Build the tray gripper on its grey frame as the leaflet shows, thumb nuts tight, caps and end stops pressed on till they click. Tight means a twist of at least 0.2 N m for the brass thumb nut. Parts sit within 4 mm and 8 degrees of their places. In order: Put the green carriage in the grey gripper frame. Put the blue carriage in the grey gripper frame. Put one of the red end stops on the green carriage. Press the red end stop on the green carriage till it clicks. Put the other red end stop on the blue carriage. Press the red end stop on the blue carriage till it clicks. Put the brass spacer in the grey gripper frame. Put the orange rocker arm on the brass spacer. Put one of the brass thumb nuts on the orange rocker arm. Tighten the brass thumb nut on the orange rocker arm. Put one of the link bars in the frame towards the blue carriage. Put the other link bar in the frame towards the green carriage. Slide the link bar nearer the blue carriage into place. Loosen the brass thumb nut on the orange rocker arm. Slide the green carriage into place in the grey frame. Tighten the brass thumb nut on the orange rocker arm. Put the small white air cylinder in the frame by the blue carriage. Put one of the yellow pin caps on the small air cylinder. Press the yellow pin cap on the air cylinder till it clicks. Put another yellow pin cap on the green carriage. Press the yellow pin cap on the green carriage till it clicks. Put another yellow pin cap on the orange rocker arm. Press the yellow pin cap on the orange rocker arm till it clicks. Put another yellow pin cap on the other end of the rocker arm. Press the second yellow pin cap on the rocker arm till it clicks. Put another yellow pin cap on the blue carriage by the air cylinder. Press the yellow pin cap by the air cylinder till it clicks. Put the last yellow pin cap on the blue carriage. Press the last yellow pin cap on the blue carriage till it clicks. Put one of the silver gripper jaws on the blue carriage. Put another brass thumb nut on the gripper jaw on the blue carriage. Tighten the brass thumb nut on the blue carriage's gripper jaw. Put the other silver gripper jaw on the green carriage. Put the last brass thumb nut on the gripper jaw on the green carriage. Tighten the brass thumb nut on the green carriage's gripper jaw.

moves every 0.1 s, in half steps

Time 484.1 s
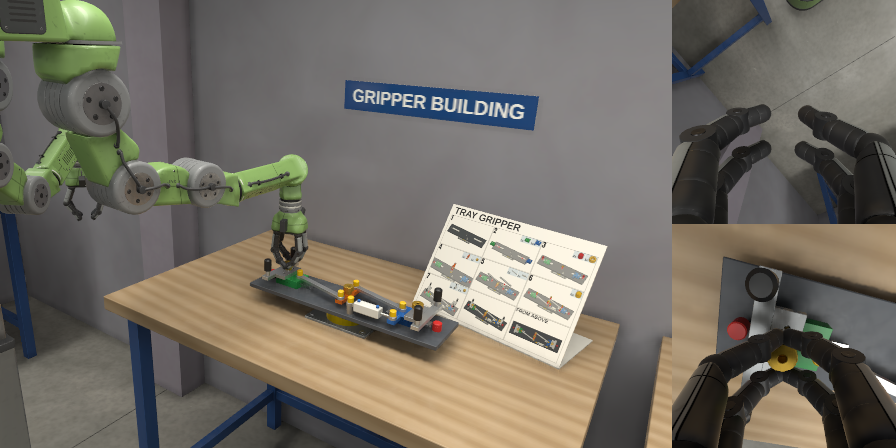C519 R472641592500600500596500471000t519494646i518505647m482502646r482495647e427571529 L314628637500600500408500460023t519519646i518481646m482481646r482518646e311593565

hold
hold
Rt499508496i500487493m500490495r500513494
R499500498500506500500t499509496i500486493m500489495
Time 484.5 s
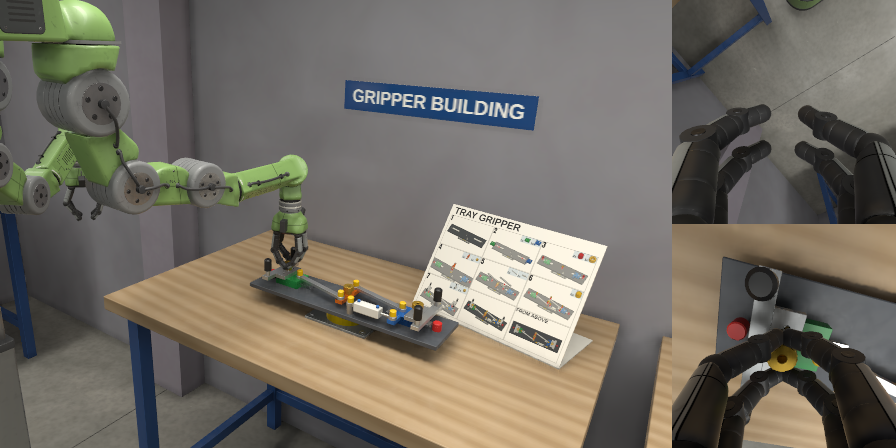C519 R472641592500600500596500471000t519494646i518505647m482502646r482495647e427571529 L314628637500600500408500460023t519519646i518481646m482481646r482518646e311593565

R499500498500544500500t499513494i500481490m500484491r500518490
R499500498500584500500t500514493i500479489m500482490r500519489
R499500498500602500500t500512494i500481490m500484491r500517491
R499500498500606500500t500514493i500479489m500482490r500519490
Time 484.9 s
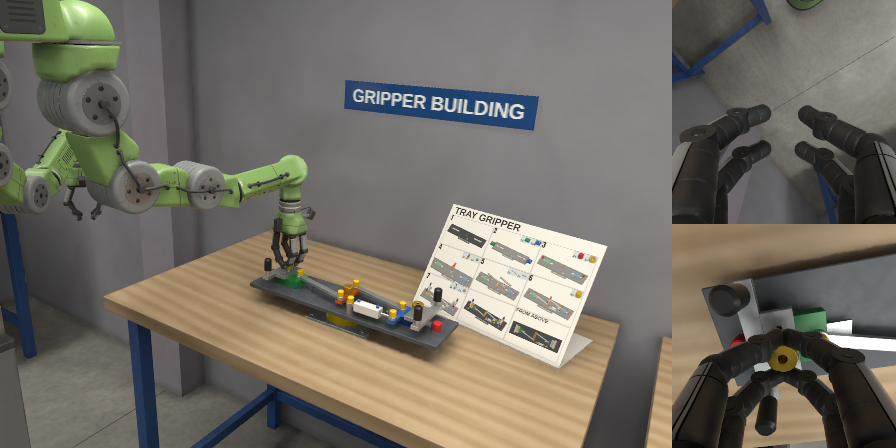C519 R472641592500600500570500428000t519494646i518505647m482502646r482496646e427573529 L314628637500600500408500460023t519519646i518481646m482481646r482518646e311593565

R499500498500606500500
R499500498500606500500
R499500498500606500500
R499500498500608500500
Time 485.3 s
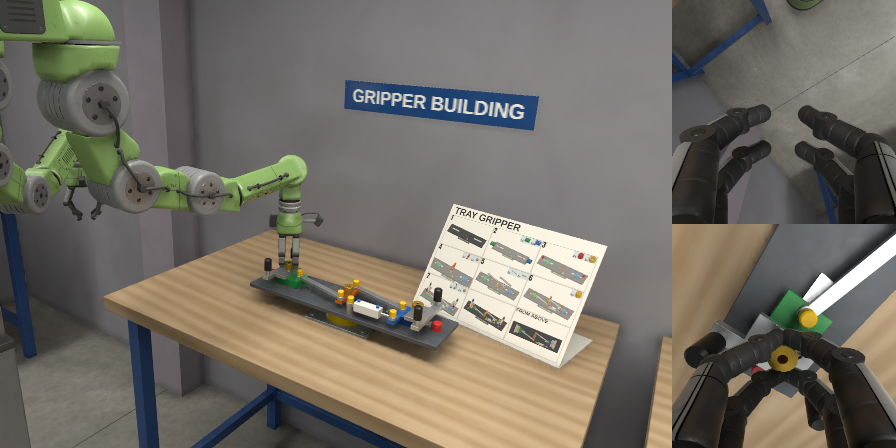C519 R472641592500600500498500400000t519494646i518505647m482503646r482497646e427576529 L314628637500600500408500460023t519519646i518481646m482481646r482518646e311593565

R499500498500606500500
R499500498500606500500
R499500498500606500500
R500500500500606500500
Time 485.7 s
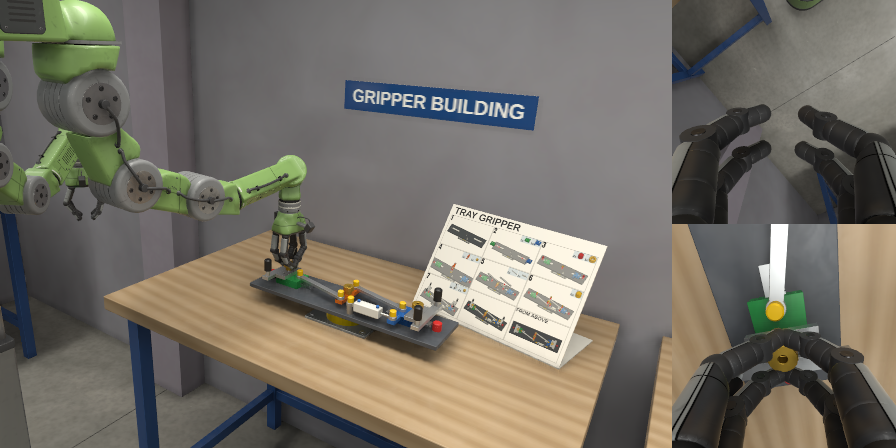C519 R471641592500600500428500431000t519496646i518503646m482503646r482497646e426579529 L314628637500600500408500460023t519519646i518481646m482481646r482518646e311593565

R500500500500606500500t499512494
R499500498500606500500
R499500498500606500500
R500500500500608500500i500481489
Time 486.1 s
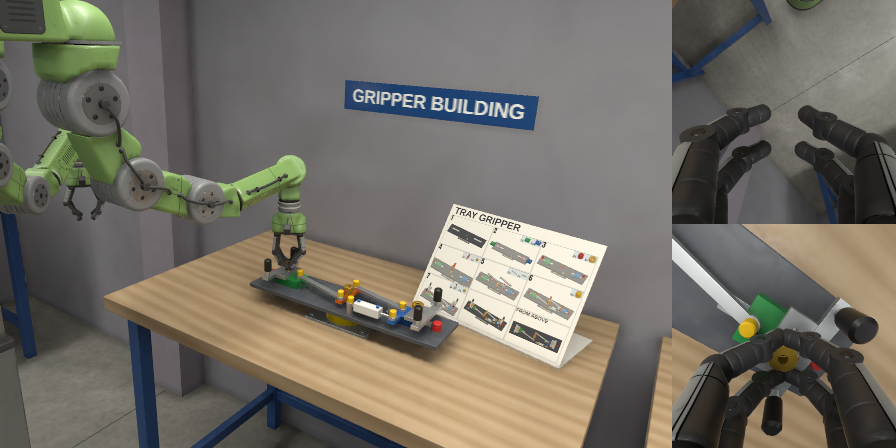C519 R471641592500600500400500503000t519496646i518504647m482503646r482497646e426581529 L314628637500600500408500460023t519519646i518481646m482481646r482518646e311593565

R500500500500606500500
R502500499500606500500r500518490
R502500499500606500500
R502500499500606500500
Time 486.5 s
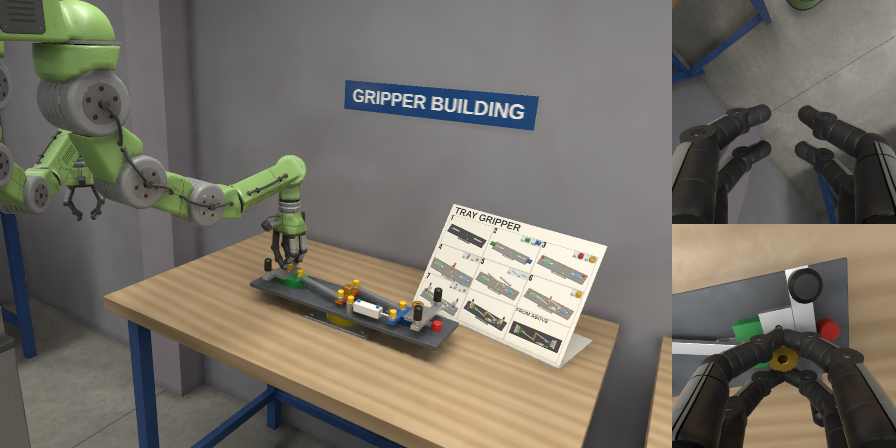C519 R472642592500600500432501574000t519496646i518504646m482503646r482497646e427582530 L314628637500600500408500460023t519519646i518481646m482481646r482518646e311593565

R502500499500606500500
R501500497500606500500
R501500497502608499500
R501500497502608499500r500519489
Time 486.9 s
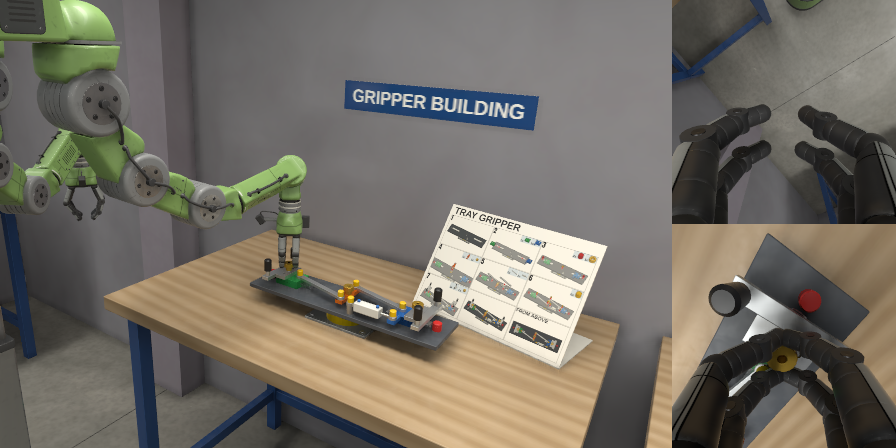C519 R472642592500600500505500600000t519495646i518504646m482503646r482496646e427584530 L314628637500600500408500460023t519519646i518481646m482481646r482518646e311593565

R501500497500606500500
R501500497500606500500
R501500497500606500500
R501500497500598500500
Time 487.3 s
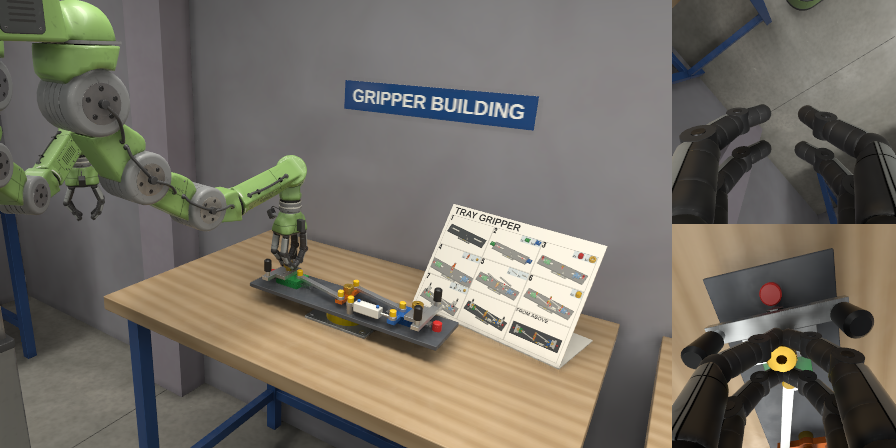C519 R472642592500600500574500567000t519494646i518504646m482502646r482496646e427584530 L314628637500600500408500460023t519519646i518481646m482481646r482518646e311593565

R499500498502562499500
R499500498502522499500
R499500498500504500500
hold
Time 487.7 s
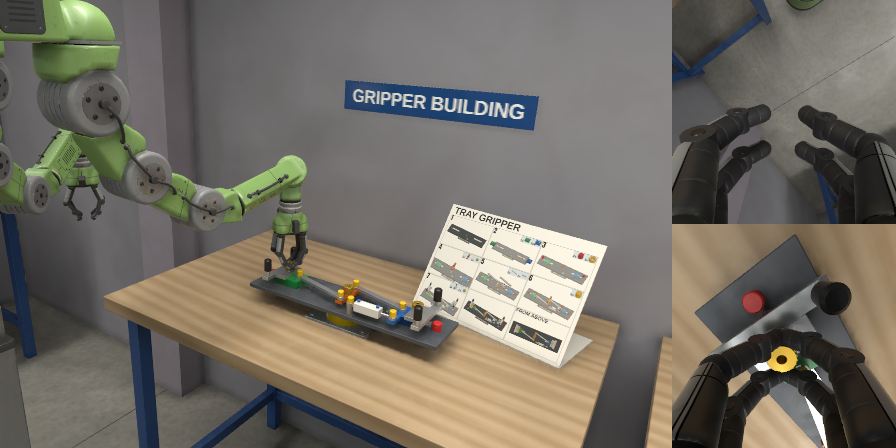C519 R472642592500600500590500543000t519494646i518504646m482503646r482496646e427585530 L314628637500600500408500460023t519519646i518481646m482481646r482518646e311593565

hold
Rr500519490
Rt499508496i500488493m500489494r500512494
Rt499497499i500502498m500503499r500498499
Rt499490500i500511500m500513501r500488501
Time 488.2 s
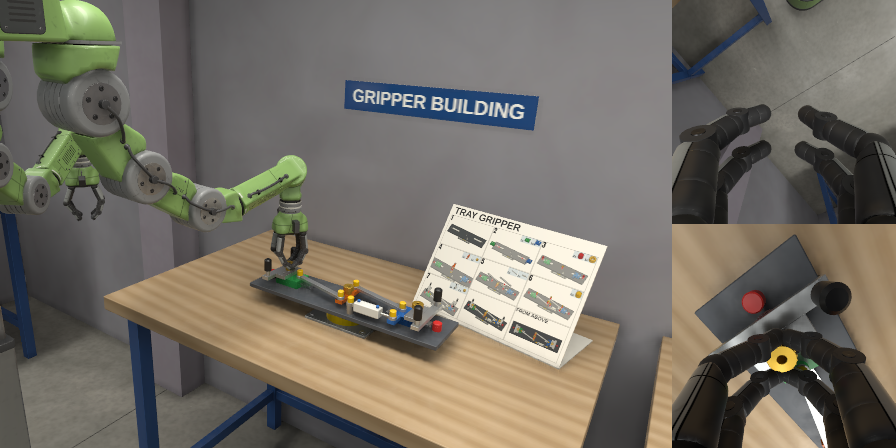C519 R472642592500600500590500543000t519493646i518505646m482503645r482496646e427585530 L314628637500600500408500460023t519519646i518481646m482481646r482518646e311593565

Rt499490500i500512501m500515501r500486501
Rt500492501i500513502m500515502r500485502
Ri500506501m500506501r500490501
Rt500499500i500502500r500497500
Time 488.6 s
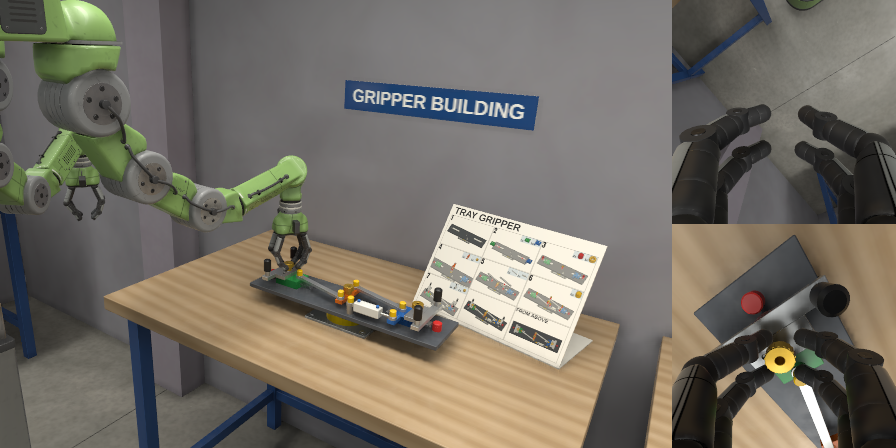C519 R472642592500600500590500544019t519483647i518517647m482518647r482481647e427585530 L314628637500600500408500460023t519519646i518481646m482481646r482518646e311593565

R498498496500492500500m500499500r500501500
R498496496500456500500i500499500r500503500
R499494498501416502500
R499494498501396502500
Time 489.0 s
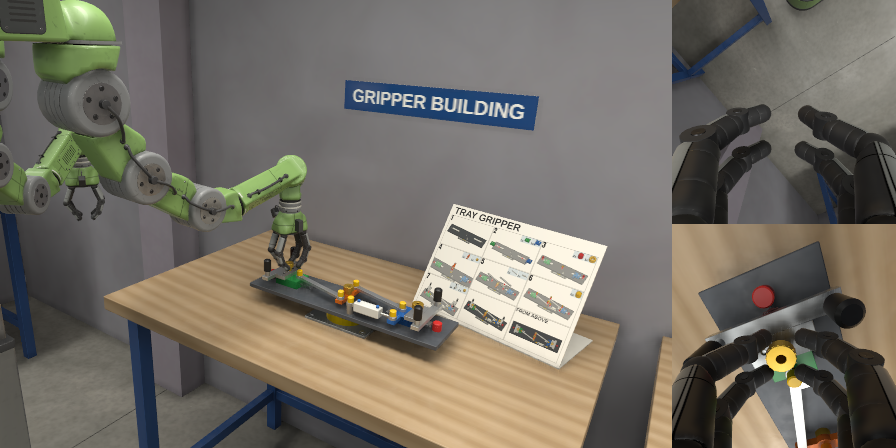C519 R472641592500600500572500570018t518483646i518517647m482517647r482482647e427584530 L314628637500600500408500460023t519519646i518481646m482481646r482518646e311593565

R499496498500392500500
R499496498500390500500
R497496499500390500500
R497496499502392499500
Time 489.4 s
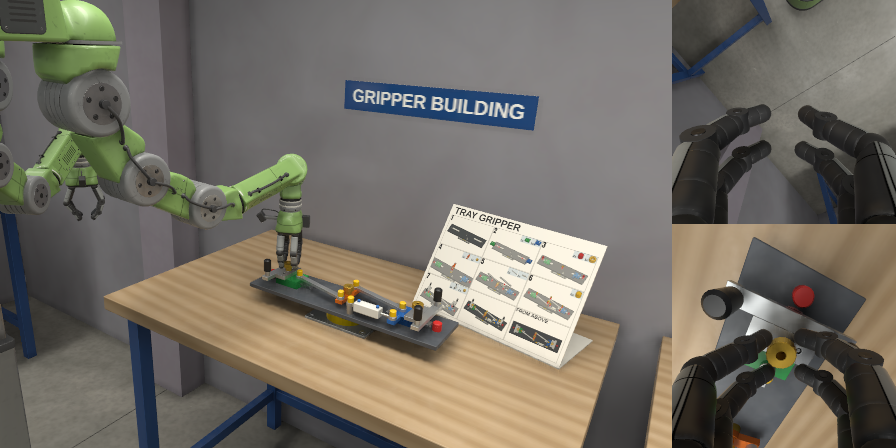C519 R472641593500600500498500600018t518483646i518517647m482517647r482483647e427583530 L314628637500600500408500460023t519519646i518481646m482481646r482518646e311593565

R498498496500392500500
R498498496500392500500
R498496496500392500500
R498496496500392500500
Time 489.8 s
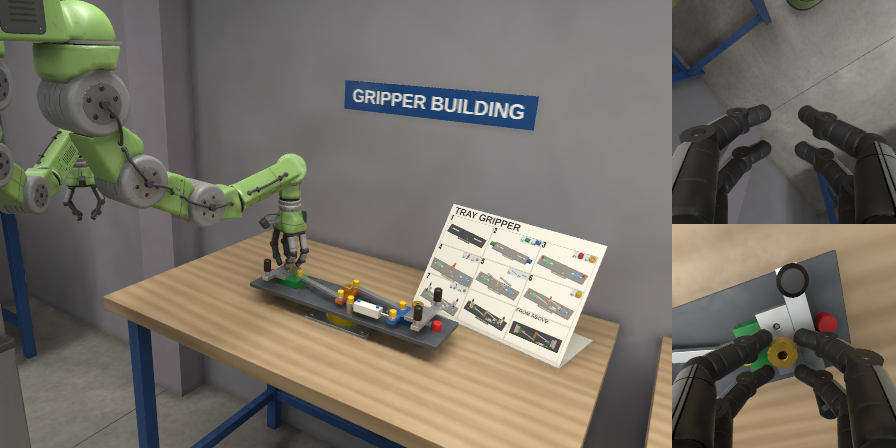C519 R472640592500600500427500568018t518483646i518517647m482517647r482483647e427582529 L314628637500600500408500460023t519519646i518481646m482481646r482518646e311593565

R498496496500392500500
R498498496500392500500
R498498496500392500500
R498498496500392500500
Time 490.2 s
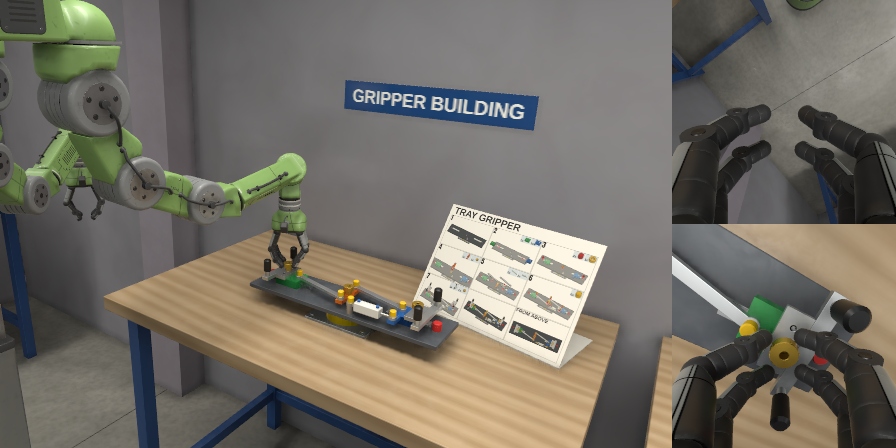C519 R472640592500600500400500494018t518483646i518517647m482517647r482483647e426581529 L314628637500600500408500460023t519519646i518481646m482481646r482518646e311593565

R498498496500390500500
R501498497500392500500
R501498497500392500500
R500500496500392500500
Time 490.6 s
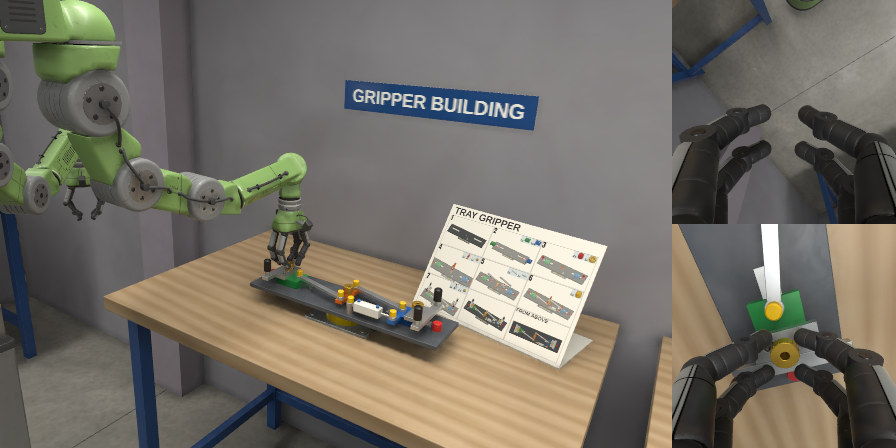C519 R472640592500600499435500424018t518483646i518517647m482517647r482483647e427579529 L314628637500600500408500460023t519519646i518481646m482481646r482518646e311593565

R500500496503392501500
R501500497501392502500
R499500498500392500500
R499500498502390499500
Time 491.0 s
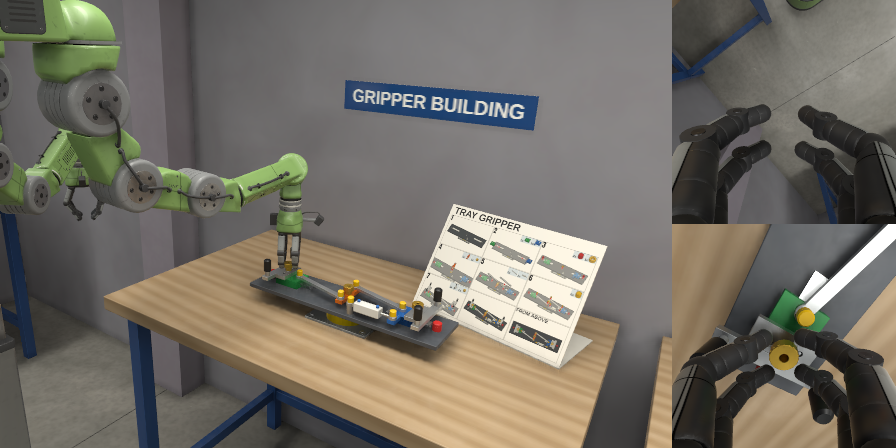C519 R472640592500600500510500401018t518483646i518517647m482517647r482483647e427577529 L314628637500600500408500460023t519519646i518481646m482481646r482518646e311593565

R500502496502392499500
R501500497500392500500
R499500498500392500500
R499500498500392500500
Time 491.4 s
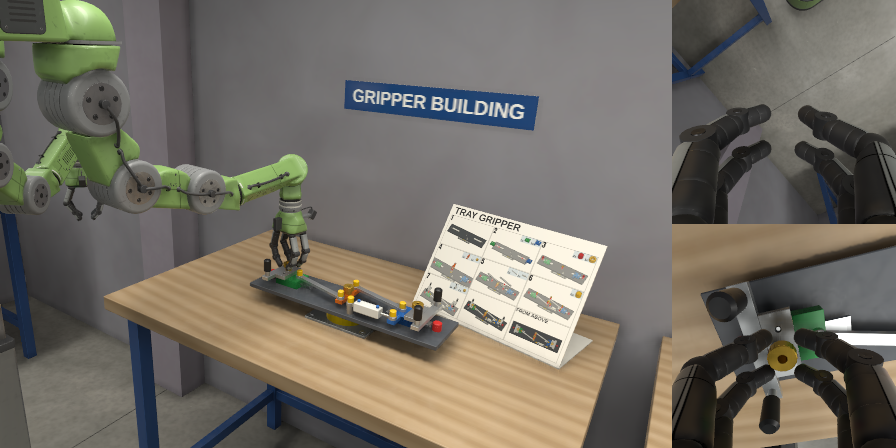C519 R472641592500600500579500439018t518483646i518517647m482517647r482483647e427575529 L314628637500600500408500460023t519519646i518481646m482481646r482518646e311593565

R501500497500394500500
R499500498500406500500
R500498500501422502500
R499500498501432502500
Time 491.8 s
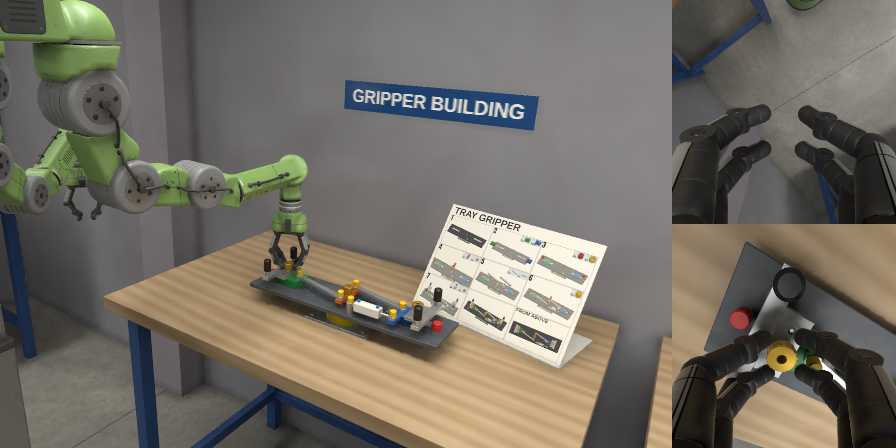C519 R472641592500600499600500504018t518483646i518517647m482517647r482483647e427572530 L314628637500600500408500460023t519519646i518481646m482481646r482518646e311593565

R501498497502458499500
R498500496500484500500
R498498496500498500500
R499498498
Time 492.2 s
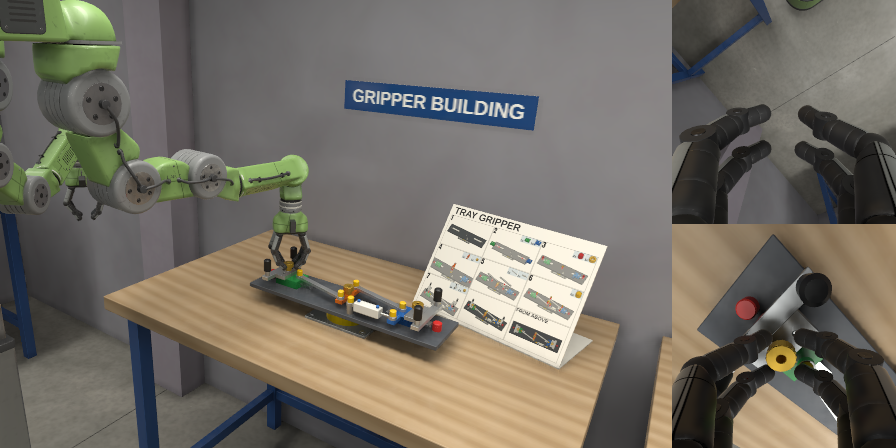C519 R472641592500600500597500524018t518483646i518517647m482517647r482483647e427567530 L314628637500600500408500460023t519519646i518481646m482481646r482518646e311593565

Rt500502500i500497500m500497500r500503500
Rt500505500i500494500m500495500r500506500
Rm500495500
Rt500505500i500494500m500494500r500506500
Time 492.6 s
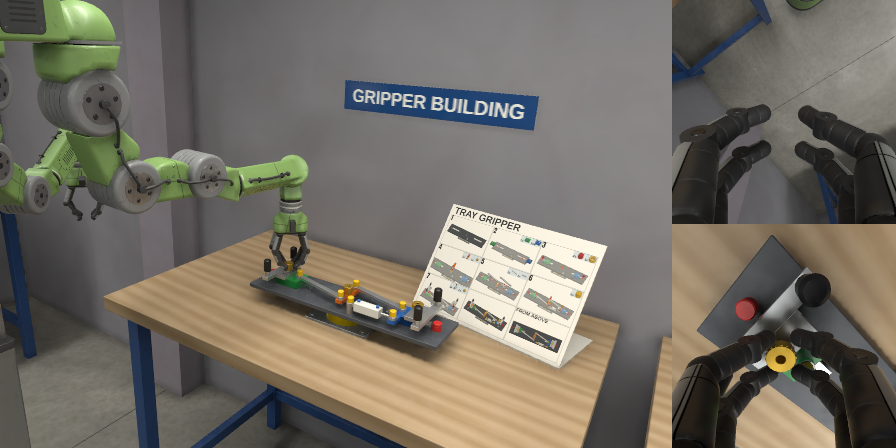C519 R472641592500600500597500523010t518487646i518512647m482513647r482487647e427567530 L314628637500600500408500460023t519519646i518481646m482481646r482518646e311593565

Rt500505500i500494500m500494500r500506500
Rt500505500i500494499m500494499r500506499
Rt499500500i500495500m500494500r500507499
Rt500504498i500494497m500494497r500508496
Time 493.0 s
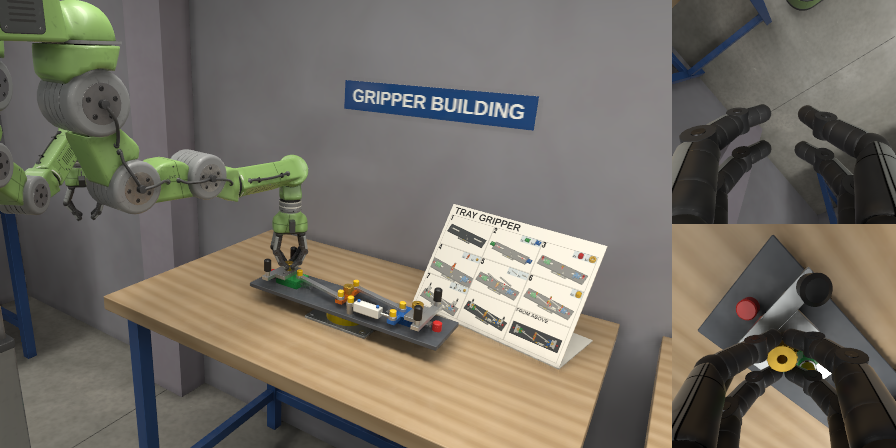C519 R472641592500600500597500523000t518490647i518506647m482507647r482491648e427567530 L314628637500600500408500460023t519519646i518481646m482481646r482518646e311593565

Rt500509496i500488494m500488494r500514493
Rt500510495i500488493r500515492
R499496498500504500500t500508496m500489494
R499496498500540500500t500508496i500488494m500488494r500515493
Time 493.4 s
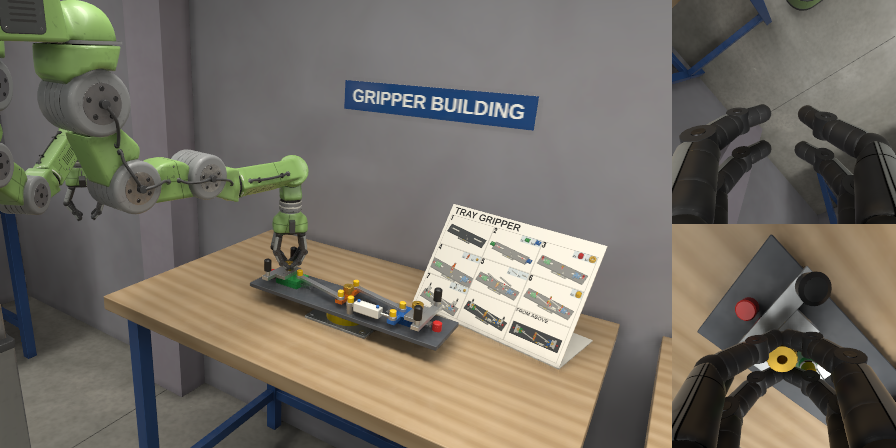C519 R472642592500600500598500519000t519493646i518505645m482505645r482493646e427567530 L314628637500600500408500460023t519519646i518481646m482481646r482518646e311593565

R497496497500582500500i500487494
R497496497500604500500t500509496i500486493m500487493r500516492
R497498499500608500500t500511495i500485492m500485492r500517491
R497498499500608500500t499512494i500483491m500483491r500519490
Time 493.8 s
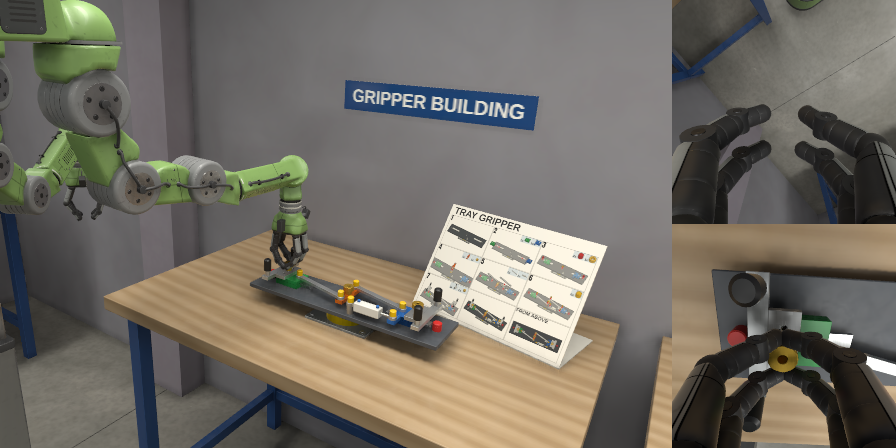C519 R472642592500600500584500446000t519493645i518504645m482505645r482494646e427570530 L314628637500600500408500460023t519519646i518481646m482481646r482518646e311593565

R499498498499608498500
R499498498499610498500
R499498498500608500500
R499498498500608500500
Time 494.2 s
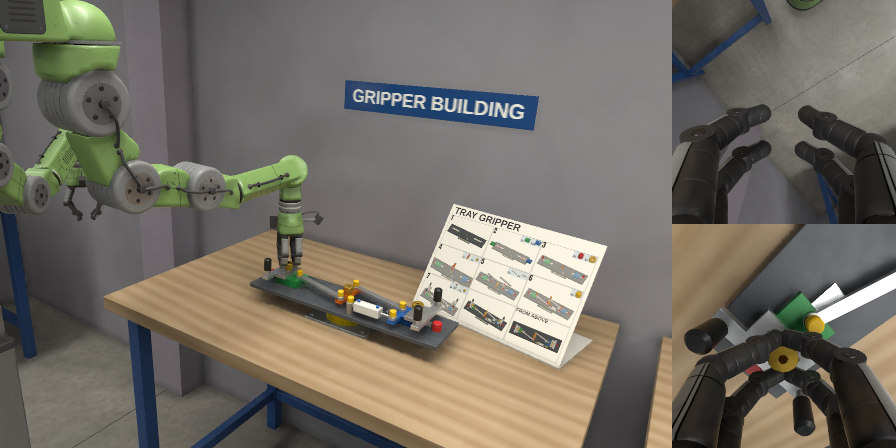C519 R472642592500600500519500402000t518493645i518504645m482505645r482495646e427573529 L314628637500600500408500460023t519519646i518481646m482481646r482518646e311593565

R499498498500608500500
R499498498499610498500
R500498500499610498500
R500496500500608500500
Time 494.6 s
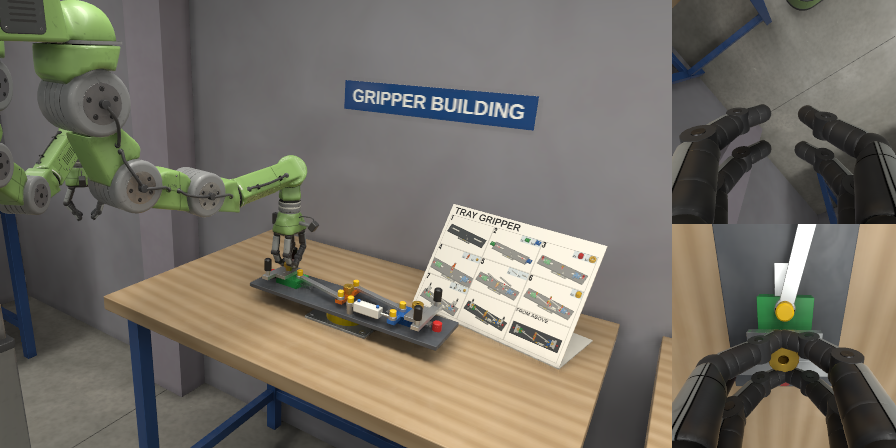C519 R472642592500600500442500419000t519495645i518501644m482504645r482498645e426576529 L314628637500600500408500460023t519519646i518481646m482481646r482518646e311593565

R499496498500608500500
R499496498500608500500r500515492
R499496498500608500500
R499498498500608500500
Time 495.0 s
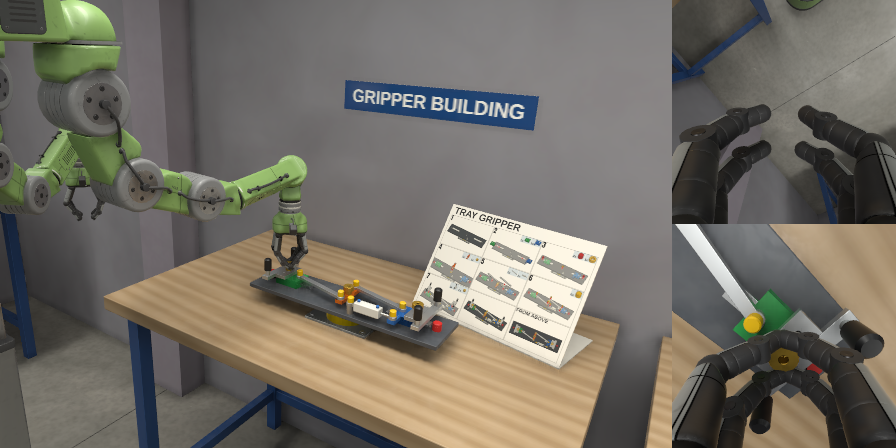C519 R472642592500600500401500486000t519495645i518501644m482504645r482498645e427579529 L314628637500600500408500460023t519519646i518481646m482481646r482518646e311593565

R499498498500608500500
R499496498500608500500
R501496497500608500500t500510495
R501498497500608500500
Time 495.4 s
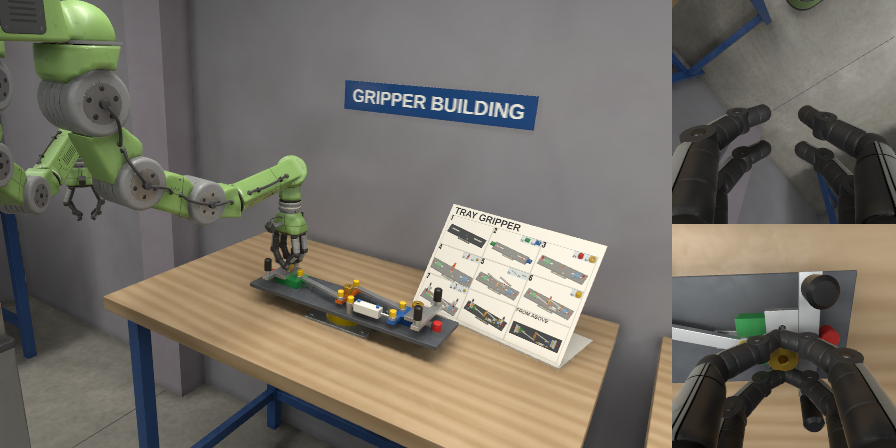C519 R472642592500600500421500562000t519494645i518501644m482504645r482498645e427581529 L314628637500600500408500460023t519519646i518481646m482481646r482518646e311593565

R499498498500608500500
R499496498500608500500m500484492
R499496498500608500500
R498498496500608500500
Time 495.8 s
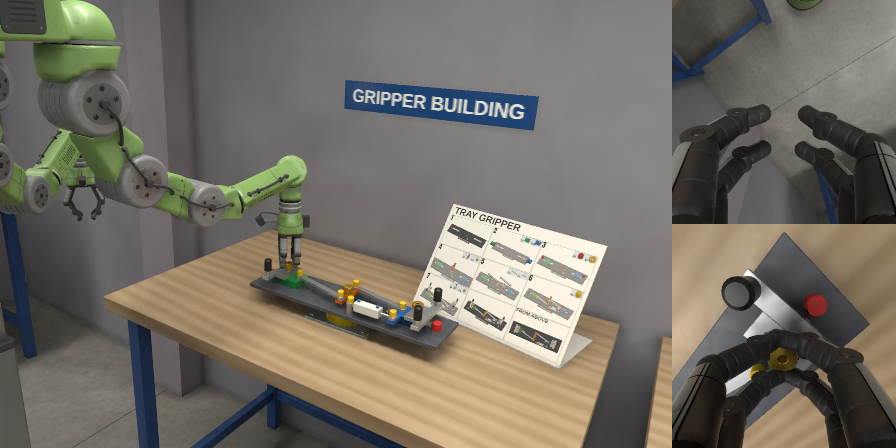C519 R472642592500600500490500600000t519494645i518501644m482503645r482497645e427583529 L314628637500600500408500460023t519519646i518481646m482481646r482518646e311593565

R498498496500608500500r500516491
R499496498500610500500
R499496498500610500500
R498498496500608500500
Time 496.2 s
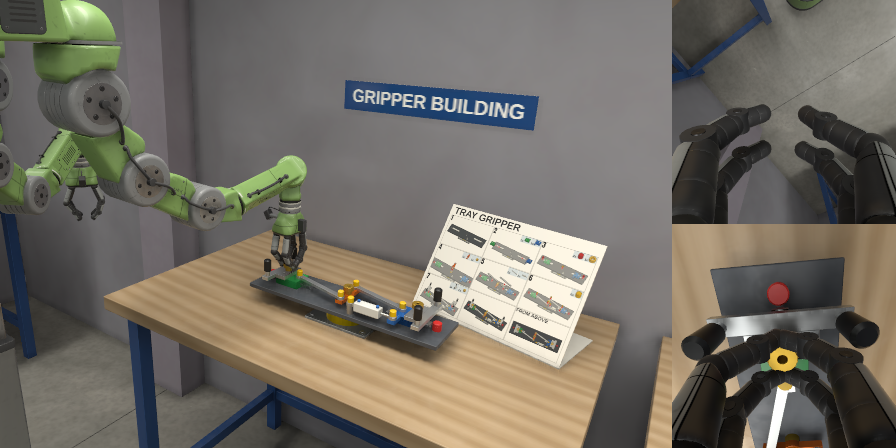C519 R472642592500600500566500576000t519494645i518500644m482503645r482498645e427584529 L314628637500600500408500460023t519519646i518481646m482481646r482518646e311593565

R498498496500604500500m500484491
R499496498500568500500
R499496498500526500500
Rt499509496i500489494m500487493r500513493
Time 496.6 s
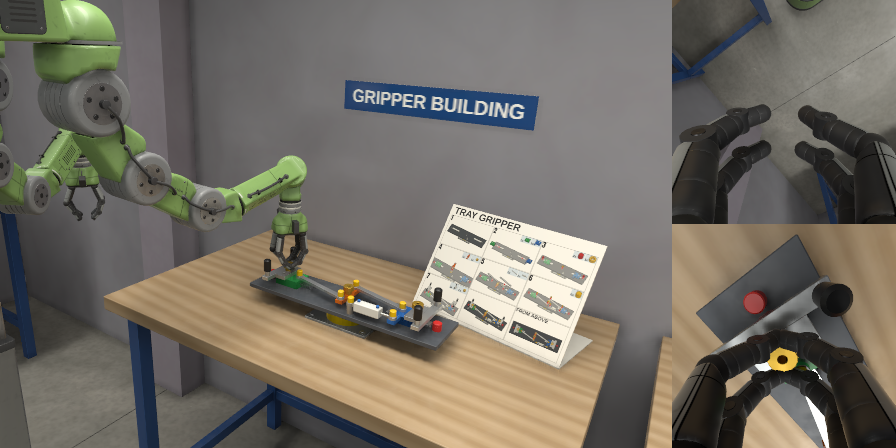C519 R472642592500600500590500543000t519494645i518500644m482503645r482497645e427585529 L314628637500600500408500460023t519519646i518481646m482481646r482518646e311593565

Rt499507497i500492496m500490495r500510495
hold
Rt500508496i500491495m500489495r500511494
hold
R497496497i500490495m500488494r500512494
hold
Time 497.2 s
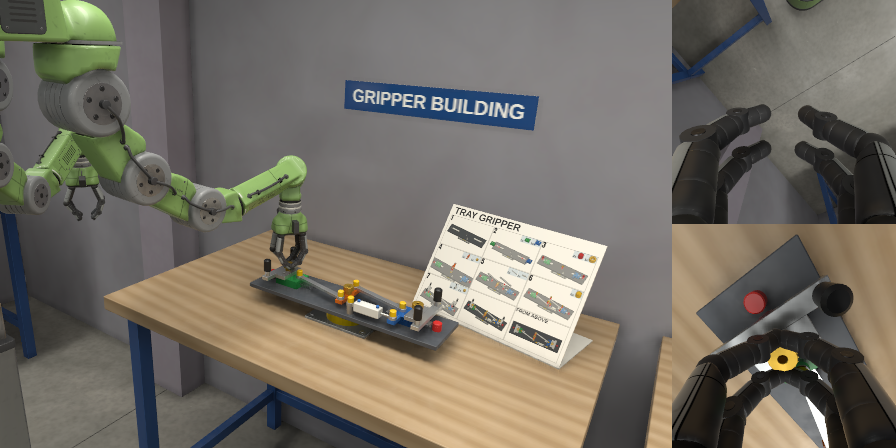C519 R472642592500600500590500543000t519494645i518501644m482504645r482497645e427585529 L314628637500600500408500460023t519519646i518481646m482481646r482518646e311593565

Rm500488494
R497496499t499508496
hold
Rt499507497i500491495m500489495r500510494
Rt499500499i500500498m500498498r500501497
Rt500492501i500511501m500509501r500490501
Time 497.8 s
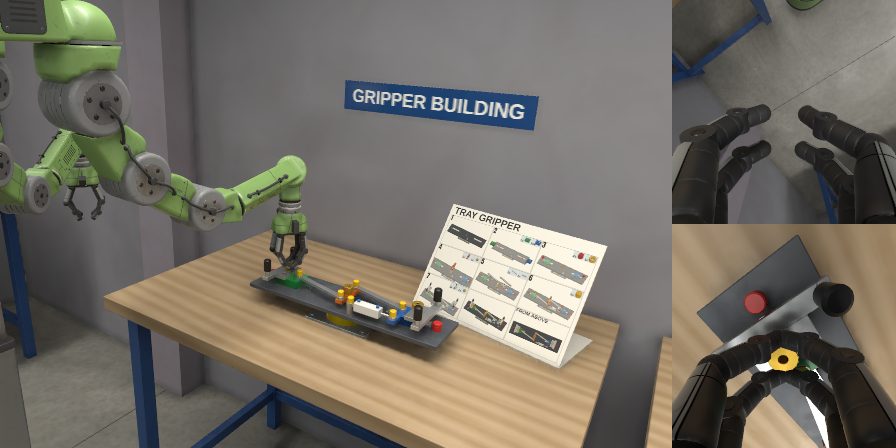C519 R472642592500600500590500543000t519495645i518502644m482504645r482497644e427585529 L314628637500600500408500460023t519519646i518481646m482481646r482518646e311593565

Rt500488502i500515503m500513502r500486502
Rt500488502i500517503m500514502r500484503
Ri500513502m500512502r500487502
Rt500499500i500504500m500504500r500495500
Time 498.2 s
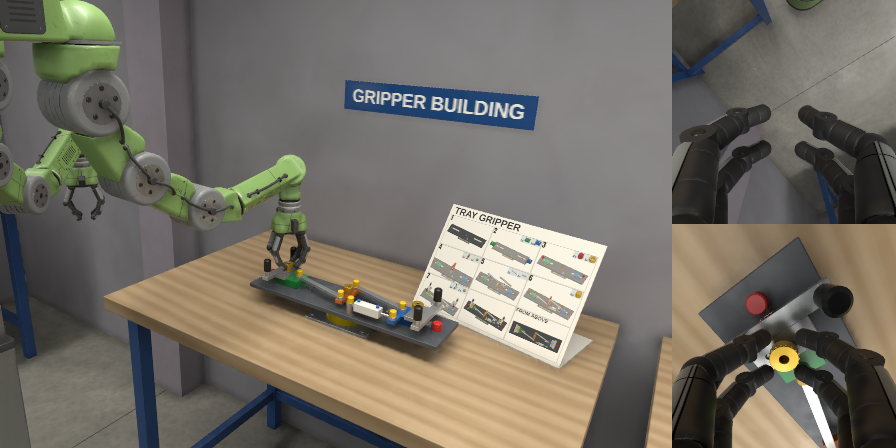C519 R471641592500600500590500543021t519482647i518519647m482518647r482481647e427585529 L314628637500600500408500460023t519519646i518481646m482481646r482518646e311593565

Rm500499500r500500499
R500498496500480500500i500498500m500498500r500503500
R500498496500438500500r500502500
R498498496500404500500
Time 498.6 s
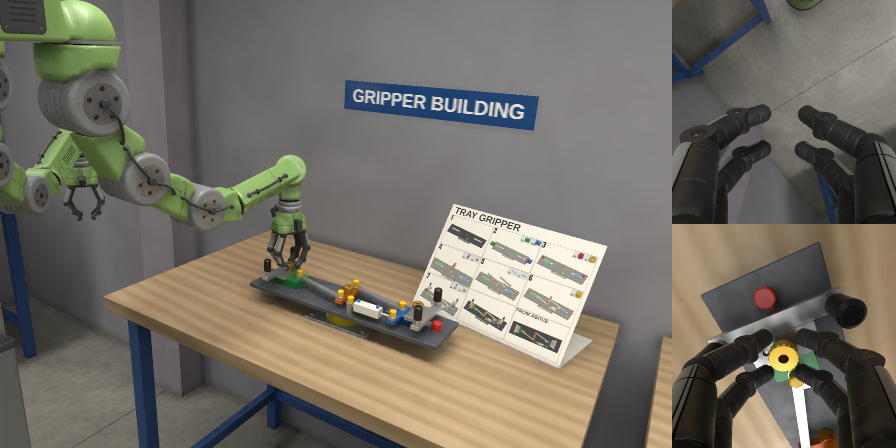C519 R471641592500600500573500568019t519483647i518518647m482517647r482483647e427585529 L314628637500600500408500460023t519519646i518481646m482481646r482518646e311593565

R499496498500392500500i500499500
R499496498500392500500
R499496498500392500500
R498498496500392500500
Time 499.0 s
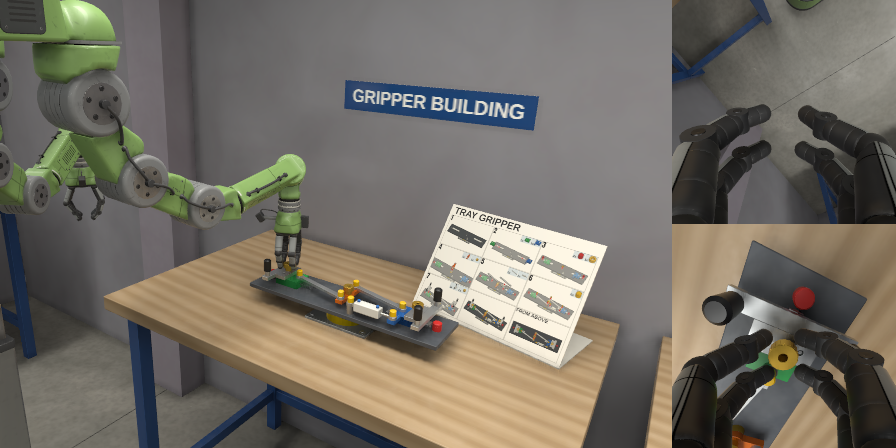C519 R471641592500600500501500600018t519483647i518517647m482517647r482483647e426583529 L314628637500600500408500460023t519519646i518481646m482481646r482518646e311593565

R499496498501392502500
R499496498501392502500
R501496497500390500500
R498498496500392500500
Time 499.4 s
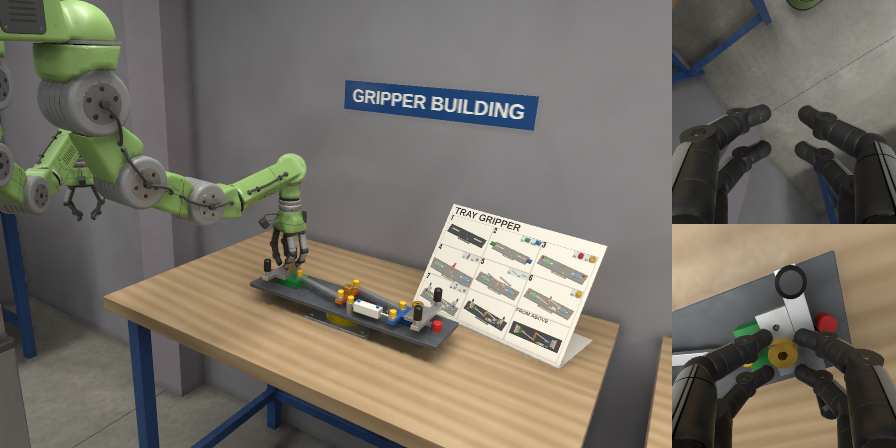C519 R471640592500600500428500569018t519483647i518517647m482517647r482483647e427582529 L314628637500600500408500460023t519519646i518481646m482481646r482518646e311593565

R498496496502392499500
R499496498502392499500
R499498498500392500500
R499498498500392500500
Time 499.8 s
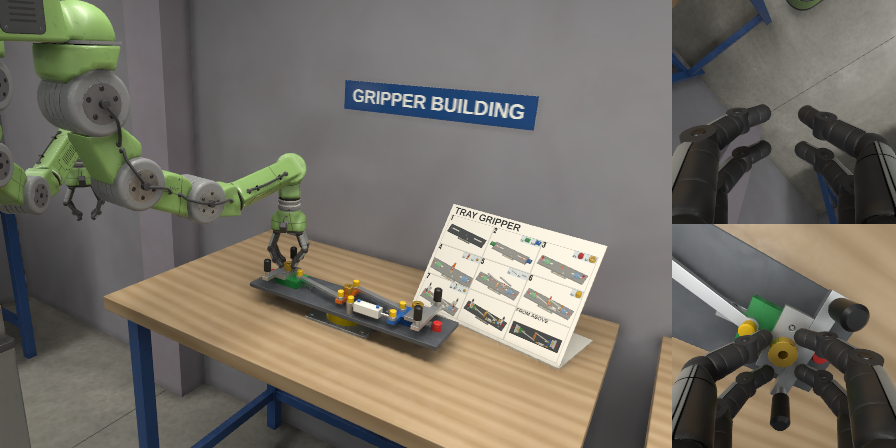C519 R471640592500600500400500496018t519483647i518517647m482517647r482483647e426580529 L314628637500600500408500460023t519519646i518481646m482481646r482518646e311593565

R501498497500392500500
R500498496500392500500
R498498496500392500500
R499498498502392499500
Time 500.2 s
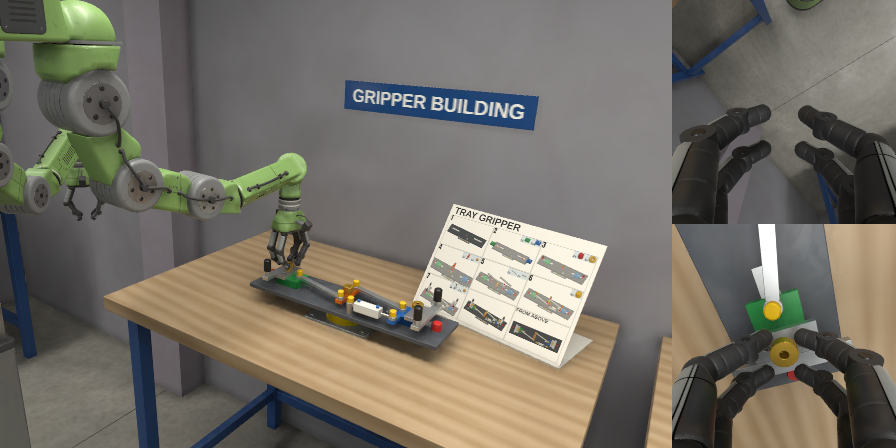C519 R471640592500600500434500425018t519483647i518517647m482517647r482483647e426578529 L314628637500600500408500460023t519519646i518481646m482481646r482518646e311593565

R499500498502392499500
R498502496500392500500
R499500498500392500500
R499500498500392500500
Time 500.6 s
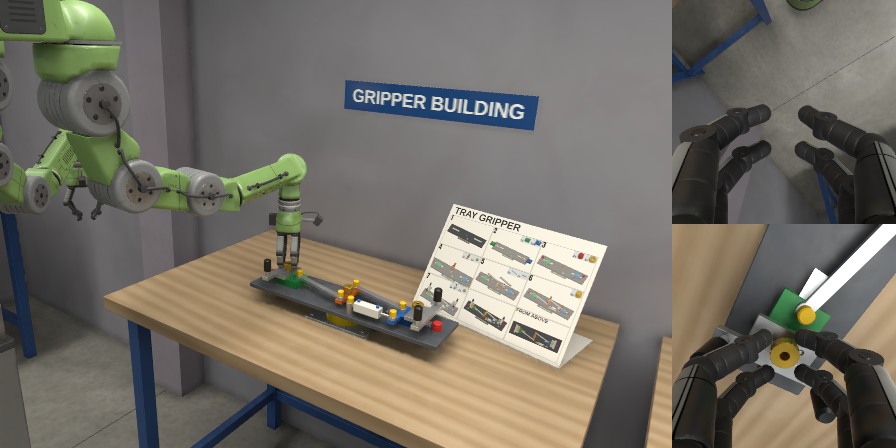C519 R471641592500600500509500400018t519483647i518517647m482517647r482483647e426576529 L314628637500600500408500460023t519519646i518481646m482481646r482518646e311593565

R499500498500392500500
R498500496502392499500
R498500496501392502500
R500500496500392500500
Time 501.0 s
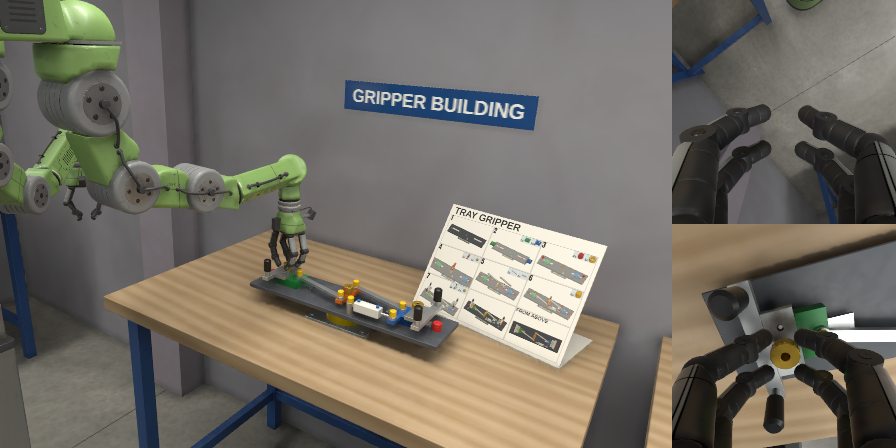C519 R471641592500600500578500437018t519483647i518517647m482517647r482483647e426574529 L314628637500600500408500460023t519519646i518481646m482481646r482518646e311593565

R502498499502390499500
R499502498500392500500
R499500498500392500500
R498500496500412500500
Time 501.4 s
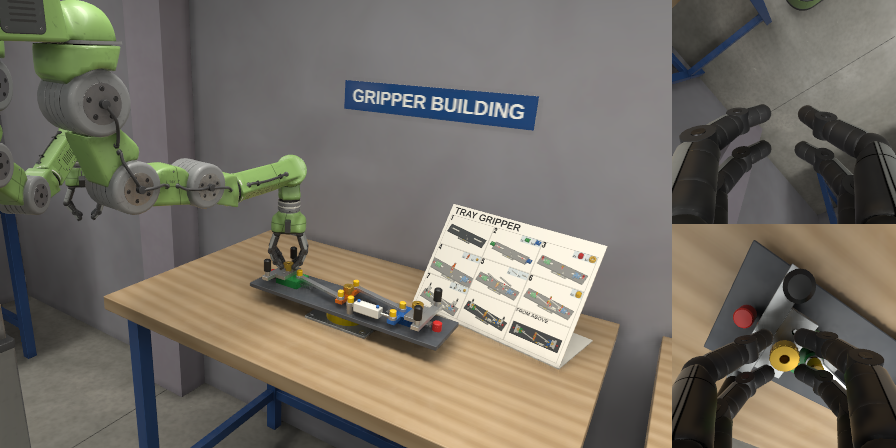C519 R471641592500600500599500512018t519483647i518517647m482517647r482483647e426572529 L314628637500600500408500460023t519519646i518481646m482481646r482518646e311593565

R498498496500454500500
hold
R499498498
hold
Rt500505500i500495500m500494500r500505500
